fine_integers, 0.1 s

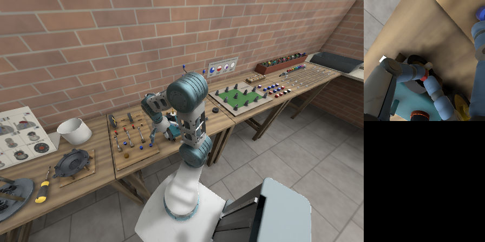R 355 -236 922, -8 -20 -98, 88 -47 3, 5, tips 0 -12 155, 98 0 155, 0 12 155, -102 0 154. Base. Head -54 46. Camera -14 98 1558, 40 -56 -72, -81 -59 0
35541,-23568,92239,25686,15443,-2575,494,0,-1200,15513,9779,0,15545,0,1194,15491,-10225,0,15365,0,0,0,-9459,8104

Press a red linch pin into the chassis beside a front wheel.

35582,-23534,92180,25680,15584,-2512,0,0,-650,15262,9771,0,15547,0,444,15041,-10075,0,15415,-11,0,1,-9454,8104
